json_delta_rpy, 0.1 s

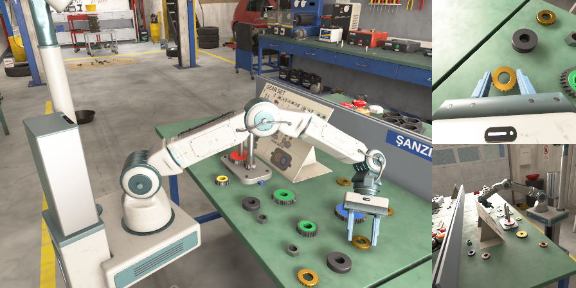R 454 -486 25, -61 -36 -71, -51 86 0, 50. Base. Camera -276 -767 644, 56 70 -43, 77 -63 -2

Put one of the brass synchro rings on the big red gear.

{"arm": {"position": {"x": 1.5, "y": 10.8, "z": 16.5}, "rotation": {"roll": 0.0, "pitch": 0.0, "yaw": 1.2}, "grip": 0.36}}
